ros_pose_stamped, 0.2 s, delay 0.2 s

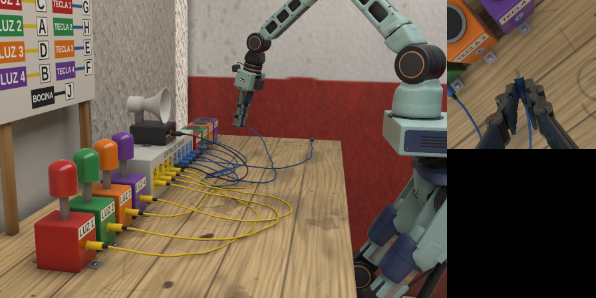R 558 -297 900, 22 -11 -97, -47 -88 -1, 12. Base. Camera 374 1523 1205, 13 -97 -22, -99 -13 1
pose: {position: {x: 0.5583, y: -0.2970, z: 0.9001}, orientation: {x: 0.963, y: -0.239, z: 0.123, w: 0.026}}
gripper: {position: 0.0124}
base: {forward: 0.0000, left: 0.0000, turn_left: 0.000}

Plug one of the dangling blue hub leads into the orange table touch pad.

pose: {position: {x: 0.5835, y: -0.2815, z: 0.8883}, orientation: {x: 0.987, y: -0.092, z: 0.129, w: 0.007}}
gripper: {position: 0.0000}
base: {forward: 0.0000, left: 0.0002, turn_left: 0.000}
